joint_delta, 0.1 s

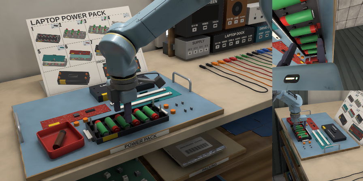R joints -26 25 18 101 -27 66 -60, 435 305 60, -1 -1 -100, -100 1 1, 62. Torso joints 399. Base. Camera -128 553 416, 82 -40 -42, -47 -88 -6

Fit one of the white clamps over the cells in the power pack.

R527499496491499511467460 B500500500
